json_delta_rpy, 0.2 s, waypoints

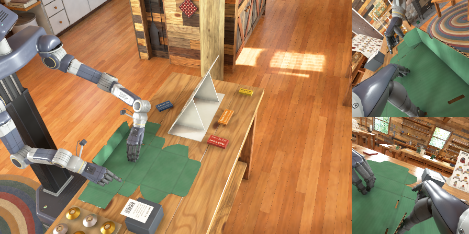R 585 -155 39, 26 33 -91, 97 -8 25, 72, tips 14 -13 122, 15 104 124, 7 44 74, -10 40 66, -21 39 60. L 592 50 14, 2 -4 -100, -5 100 -4, 96, tips 15 16 121, 21 -106 124, 4 -106 125, -13 -107 122, -28 -104 102. Base. Camera 1314 -792 1169, -36 66 -66, 91 41 -9

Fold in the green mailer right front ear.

{"right": {"position": {"x": 3.5, "y": 38.9, "z": -0.7}, "rotation": {"roll": 0.0, "pitch": -0.1, "yaw": -0.1}, "grip": 0.73, "thumb": {"thumb_x": 0.9, "thumb_y": 1.2, "thumb_z": 0.4}, "index": {"index_x": 0.0, "index_y": 1.8, "index_z": 0.0}, "middle": {"middle_x": 0.0, "middle_y": 0.0, "middle_z": 0.1}, "ring": {"ring_x": -0.1, "ring_y": 0.0, "ring_z": -0.7}, "little": {"little_x": 0.2, "little_y": 0.0, "little_z": 0.1}}, "left": {"position": {"x": -2.8, "y": 4.2, "z": -18.9}, "rotation": {"roll": 0.7, "pitch": 0.9, "yaw": -0.8}, "grip": 0.96, "thumb": {"thumb_x": -7.2, "thumb_y": -9.6, "thumb_z": 1.3}, "middle": {"middle_x": 1.5, "middle_y": 18.0, "middle_z": 1.6}}}
